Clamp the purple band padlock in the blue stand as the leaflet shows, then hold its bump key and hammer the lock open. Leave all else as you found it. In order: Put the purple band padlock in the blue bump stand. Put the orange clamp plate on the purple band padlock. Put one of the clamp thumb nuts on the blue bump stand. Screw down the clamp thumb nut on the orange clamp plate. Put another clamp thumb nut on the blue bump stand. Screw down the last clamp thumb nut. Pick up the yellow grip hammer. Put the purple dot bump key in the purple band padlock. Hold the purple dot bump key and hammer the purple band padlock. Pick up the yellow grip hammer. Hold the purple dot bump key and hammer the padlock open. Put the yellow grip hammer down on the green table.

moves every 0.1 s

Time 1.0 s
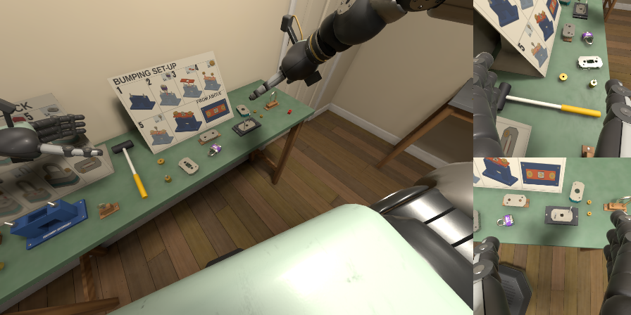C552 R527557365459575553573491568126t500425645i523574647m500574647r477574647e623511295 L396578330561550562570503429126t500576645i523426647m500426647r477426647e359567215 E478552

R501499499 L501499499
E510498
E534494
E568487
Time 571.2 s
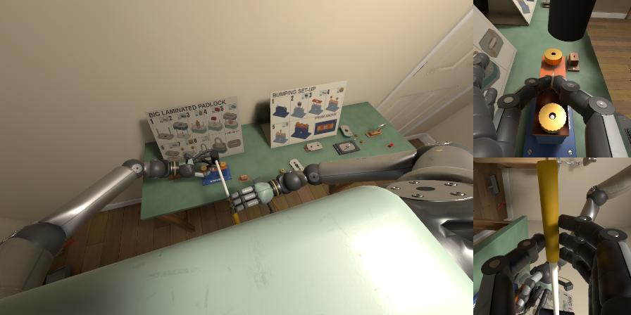C558 R498643289407514465491401486012t500484644i523515645m500514646r477514646e624582298 L472661338591534522522504403000t500508644i523422645m500495647r477423645e384603255 E484558

L500500501500517500500
L500500502500518500500
L500499501
hold
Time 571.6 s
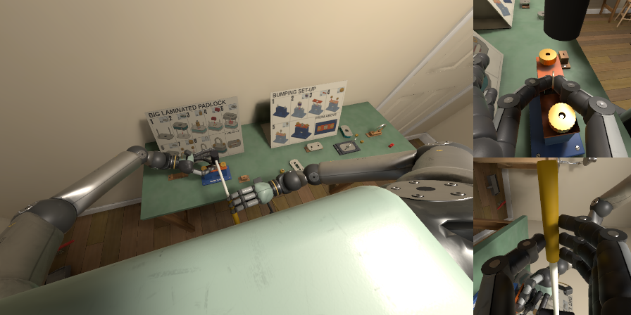C558 R498643289407514465491401486012t500484644i523515645m500514646r477514646e624581297 L472661338594534505504503400000t500508645i523422645m500495646r477423645e388598267 E484558

hold
L499499499500501500500
hold
hold
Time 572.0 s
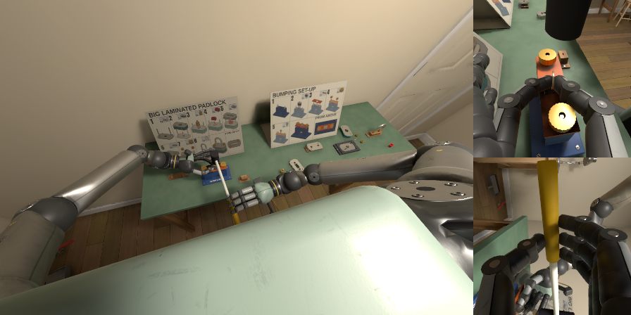C558 R498643289407514465491401486012t500484644i523515645m500514646r477514646e624581298 L472661338594534504504503400000t500508645i523422645m500495646r477423645e389598268 E484558

L500500497500491500500t500483491m500528481
L500500496501482500500t500486493m500524485
L500500495501479500500t500487494m500521487
L500500495500480500500t500489495m500519489e490514458
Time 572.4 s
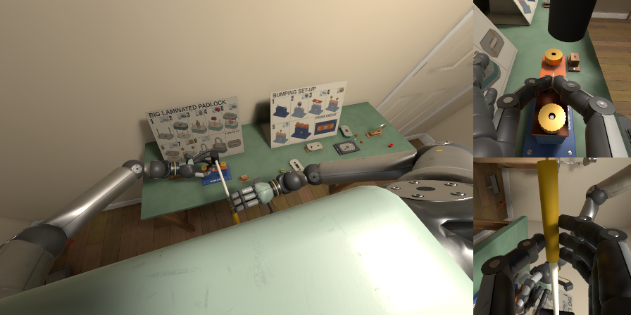C558 R498643289407514465491401486012t500484644i523515645m500514646r477514646e625581298 L473661338590534527527504404000t500508645i523422645m500495646r477423645e385604254 E484558

L500500497500488500500t500490496m500518490
L500500498500497500500t500491496m500517491
L500500500500508500500m500517491
L500500502500518500500t500492497m500516492
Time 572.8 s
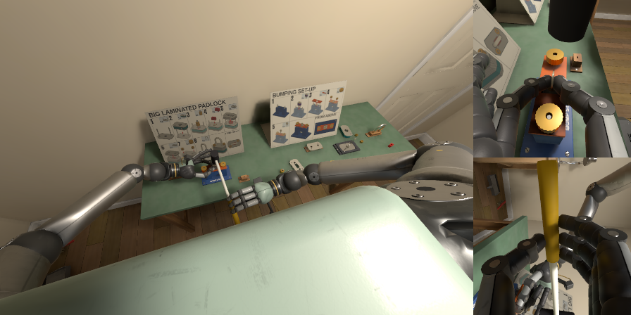C558 R498643289407514465491401486012t500484644i523515645m500514646r477514646e624581298 L473661338591534525525504403000t500508645i523422645m500494647r477423645e383605251 E484558

L500500503500523500500
L500500503499522500500
L500499502499514500500m500515492
L500499500
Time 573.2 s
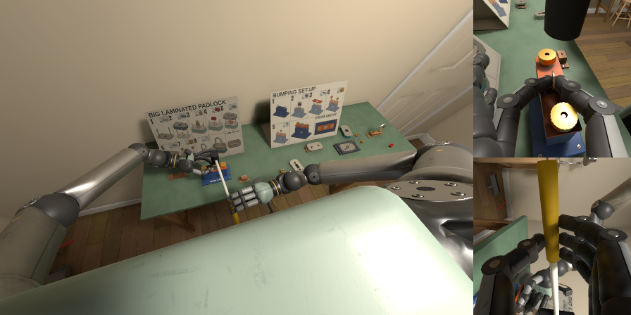C558 R498643289407514465491401486012t500484644i523515645m500514646r477514646e624581298 L472661338594534501500503400000t500510645i523422645m500495646r477423645e390597270 E484558

Lm500514493
hold
hold
hold
hold
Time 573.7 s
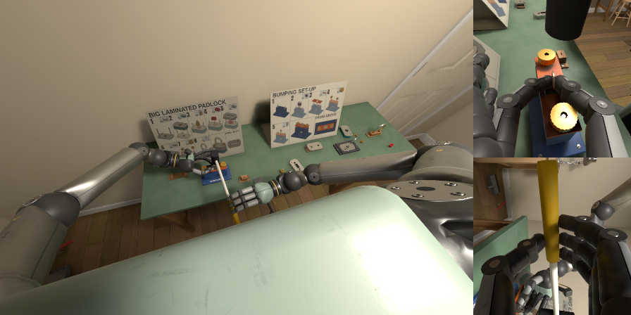C558 R498643289407514465491401486012t500484644i523515645m500514646r477514646e624581298 L472661338594534501500503400000t500510645i523422645m500495646r477423645e390597271 E484558

L501500499
hold
hold
R494476498508500503500
R488448499517501506500
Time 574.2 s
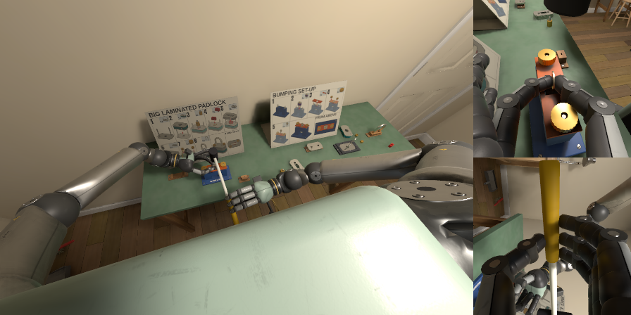C558 R496636289407514466494403478012t500484644i523515645m500514646r477513646e625580298 L473661338594534501500503400000t500510645i523422645m500495646r477423645e390597271 E484558

R486415504527501510500e516463497
R489404506531500511500 Lm500513494
R496467499511500504500
R503545493486500496500i500489497r500489496
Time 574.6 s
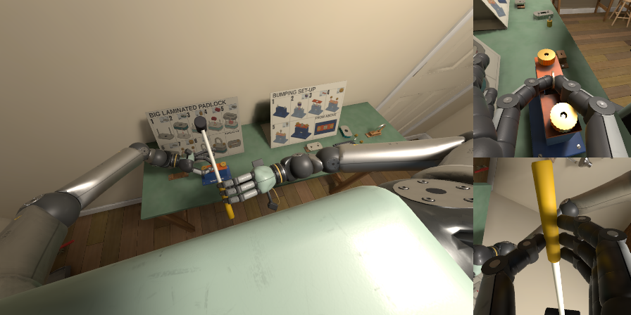C558 R493614290406514470501410455012t500485644i523514645m500514646r477514647e631568296 L473662339594534501500503400000t500509645i523422645m500495646r477423645e391597272 E484558

R505592497471500491500
R505606502466500489500
R504590502471500490500e470545511
R503509498497500498500
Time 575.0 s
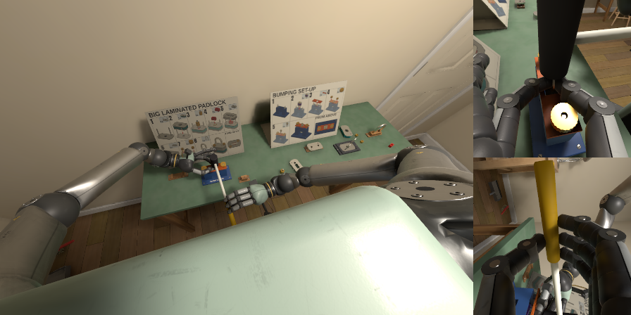C558 R495651290407512464489401495012t500485644i523514646m500514646r477515647e619588300 L473661338594534501500503400000t500509645i523422645m500495646r477423645e390597271 E484558

R503427495524500507500
R503429493523500507500
R500504495499500499500
R498546499486500495500
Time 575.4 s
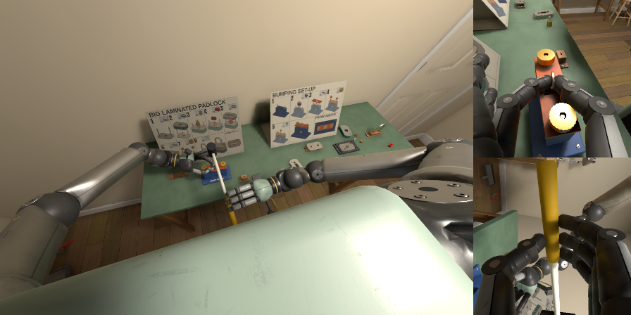C558 R495638289407514466492402480012t500484644i523515646m500514646r477513646e626578299 L472661339594534501500503400000t500509645i523422645m500494647r477423645e390597272 E484558

R498533500489500497500
hold
Rt500520491i500487495r500491496
hold
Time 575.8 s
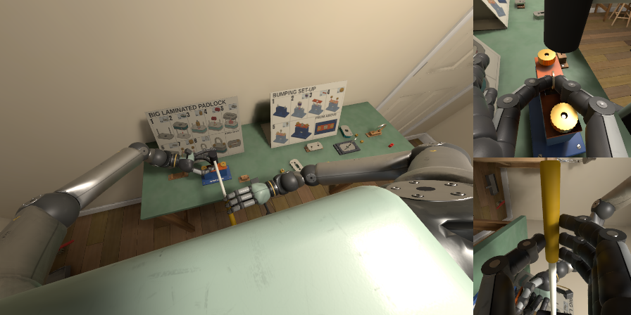C558 R495643288407513466491401487012t500484644i523515646m500514646r477513646e623583299 L473661338594534501500503400000t500509645i523422645m500495646r477423645e390597271 E484558

hold
R500500500
R501500500
hold
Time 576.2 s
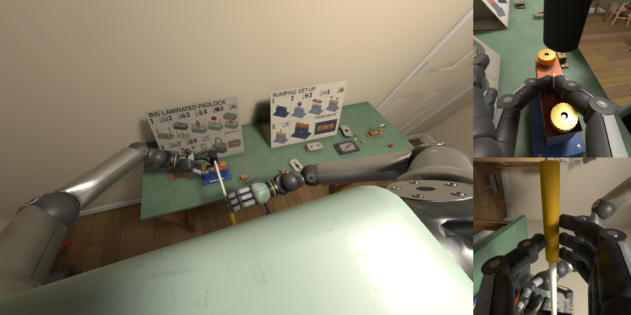C558 R496643289407513466491401487012t500484644i523515646m500514646r477513646e623583299 L473661338594534501500503400000t500509645i523422645m500495646r477423645e390597271 E484558

hold
hold
R500476498510499503500
R499448498520498507500
R492417503530498510500e518460497
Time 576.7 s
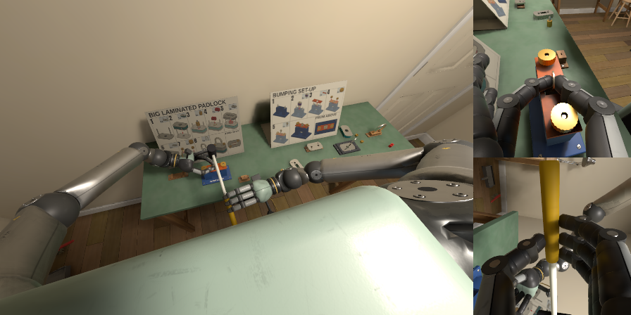C558 R495632288407514466496404473012t500484644i523515646m500514646r477513646e627577297 L473661338594534501500503400000t500510645i523422645m500495646r477423645e390597271 E484558

R486407506532499511500e514462498 Lt500490495m500512494
R492466499512500504500e503488501
R501545493486500496500
R507590497470500491500
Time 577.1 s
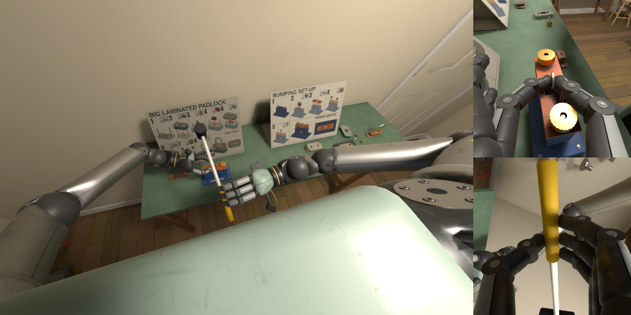C558 R493620289406515468500409458012t500484644i523515646m500514646r477514646e628572299 L473661339594534501500503400000t500509645i523422645m500494646r477423645e391597272 E484558

R509602503466500489500
R509591504470500490500 L500499499
R508515500496500498500
R507437496521500506500e526459493 L500499499501500500500
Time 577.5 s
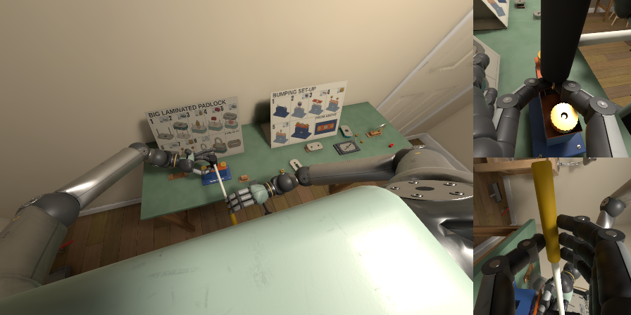C558 R496649290408512463491401490012t500484644i523515646m500514646r477513646e620587299 L473661338594534501500503400000t500509645i523422645m500495646r477423645e390597270 E484558

R505422494526501508500e528452491
R499488494505500501500
R494542497486500495500
R495539499487500496500 L500500500
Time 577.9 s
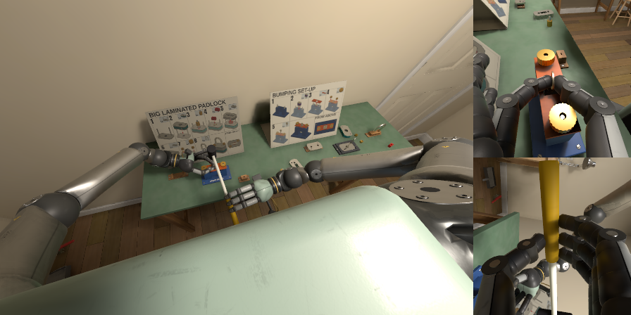C558 R496640289408514464493402480012t500484644i523515646m500514646r477513646e624581300 L473661339594534501500504400000t500509645i523422645m500494646r477423645e390597272 E484558

R498514499
hold
hold
hold
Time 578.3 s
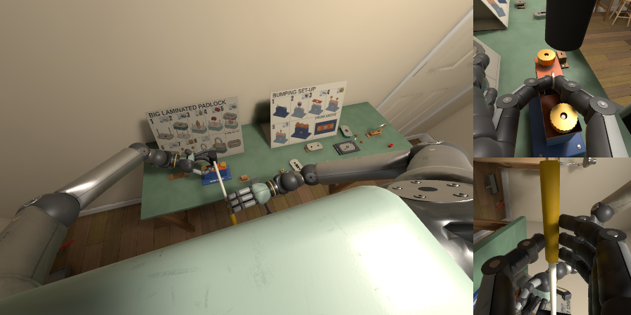C558 R496643288408513464492402484012t500484644i523515646m500514646r477513646e623583300 L473662338594534501500504400000t500509645i523422645m500495646r477423645e390597271 E484558

R499474500509500501500
R497445501518501504500
R488415503528501508500
R482406504531500510500
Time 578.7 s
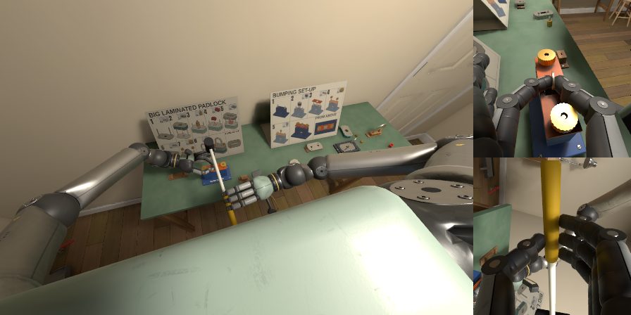C558 R494622290406516469497408461012t500484644i523515646m500514646r477512646e628573297 L473661338594534501500504400000t500509645i523422645m500495646r477423645e390597271 E484558

R489466498512499504500
R500546493486500496500e488522508
R508591498471500491500e479539511
R511603504466500489500e472547510
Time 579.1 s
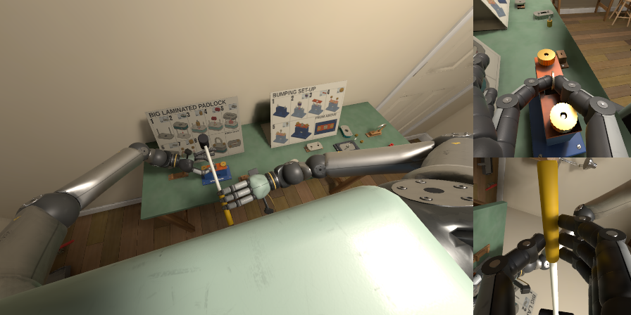C558 R492631289407516467495405469012t500484644i523515646m500514646r477513646e625577300 L473661338594534501500504400000t500509645i523422645m500495646r477423645e390597271 E484558

R512590504470500490500e473542507 Lm500511495
R512518500495500498500e500502499
R512436498521501506500e529456489
R508422495526501507500e531451486
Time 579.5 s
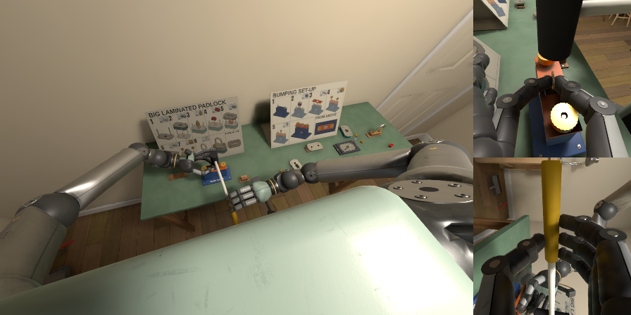C558 R498639290407515465492403479012t500484644i523515646m500514646r477512646e625579299 L473662338594534501500503400000t500509645i523422645m500495646r477423645e390597270 E484558

R498486493505500501500
R490540496487499496500
R491538499488499497500
R497513499496500499500
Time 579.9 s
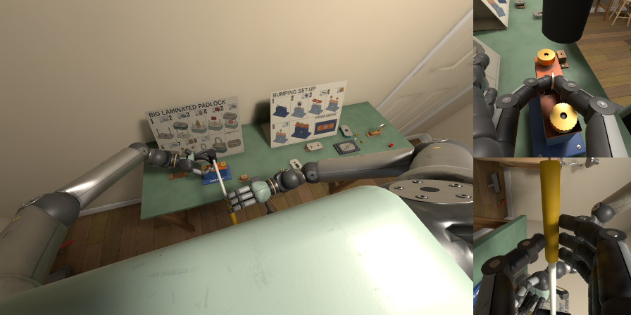C558 R496642289408515464490402483012t500484644i523515646m500514646r477512646e623582300 L473661338594534501500503400000t500509645i523422645m500494646r477423645e390597271 E484558

R500500498
hold
R500492498503500501500
R501472498510500504500
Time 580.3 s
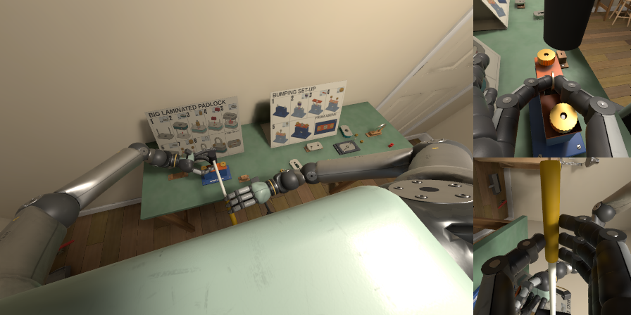C558 R496642289408515464490402482012t500484644i523515646m500514646r477513646e623581300 L473661338594534501500504400000t500509645i523422645m500494646r477423645e390597271 E484558

R497445498519501507500
R486414501529501510500t500521490i500487494r500492497
R481417501528500510500
R489485496506499502500
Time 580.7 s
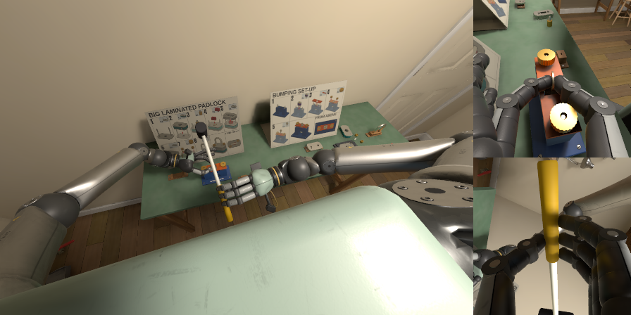C558 R491611289406515471502414449012t500484644i523514645m500514646r477514646e630569297 L473661338594534501500504400000t500509645i523422645m500494646r477423645e390597271 E484558

R501557494482500494500e485526509
R510593500470500491500
R515603505467500489500
R515578505474500491500
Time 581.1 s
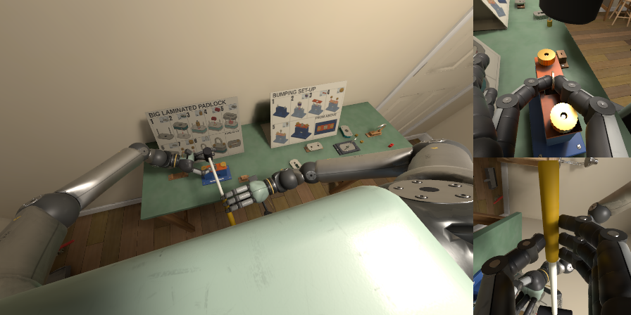C558 R494645289408515465490402484012t500484644i523515645m500514646r477513646e621584300 L473662338594534501500503400000t500509645i523422645m500494646r477423645e390597271 E484558

R515499501500500500500
R514426498525501507500i500490497r500489496
R508431494523501506500i500488496r500491497
R495500493500500500500e496502505
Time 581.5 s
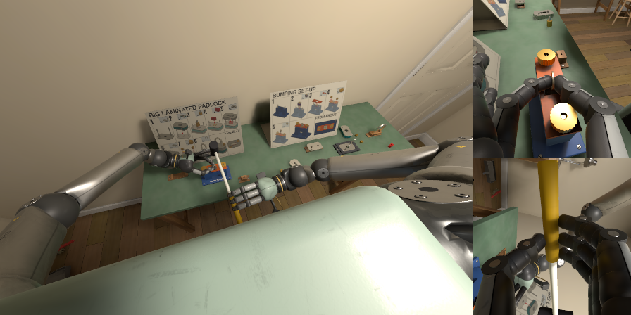C558 R500632289407516468494405470012t500484644i523515645m500514646r477513646e629574296 L473662338594534502500504400000t500509645i523422645m500494646r477423645e390597271 E484558

R487543497486499496500
R490531499490499497500
hold
R501500497
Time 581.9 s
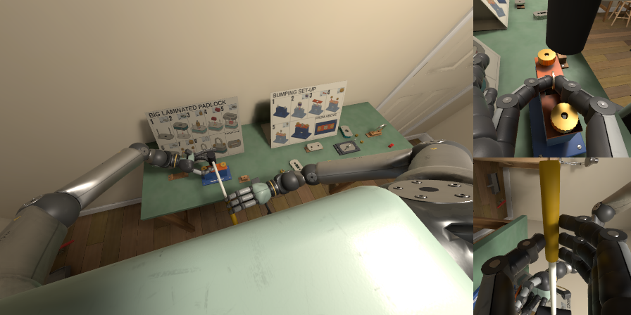C558 R496643288408515465491402483012t500484644i523515646m500514646r477513646e623582299 L473662338594534501500503400000t500509645i523422645m500495646r477423645e391597270 E484558

hold
R500489499504501501500
R498466499512503504500
R493437500522503508500
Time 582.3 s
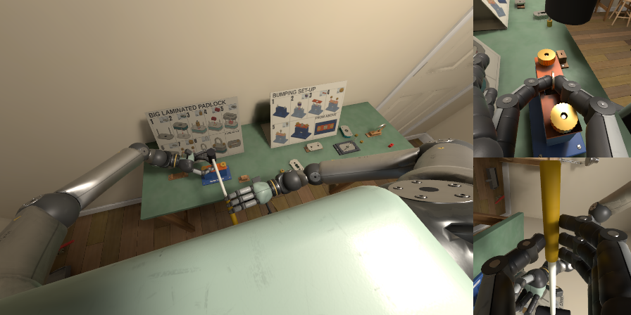C558 R496637288407515468493403476012t500484644i523515646m500514646r477513646e626578298 L473662338594534501500503400000t500509645i523422645m500494646r477423645e390597271 E484558

R484408503531502511500
R483429501523500508500
R493502494499500500500
R504568495478500494500
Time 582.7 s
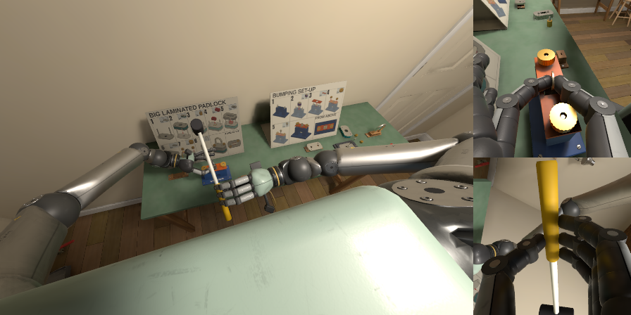C558 R491615289405515473500412452012t500484644i523514645m500514646r477514647e629571297 L473662338594534501500504400000t500509645i523422645m500494646r477423645e391597271 E484558

R511600501468500490500e476543511
R513608506465500488500e469547512
R513560504
R513470499510500503500
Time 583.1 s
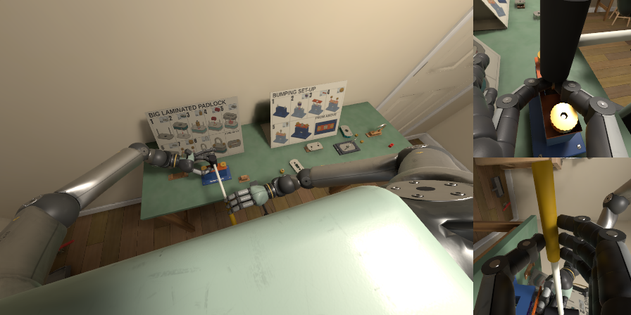C558 R496652290407514466488401493012t500484644i523513645m500514646r477515647e620587299 L473662338594534501500503400000t500509645i523422645m500494646r477423645e390597270 E484558

R513414495528500509500i500490496r500488495
R503454493516500504500i500486495r500492497
R491524494493500497500
R489542498486500496500
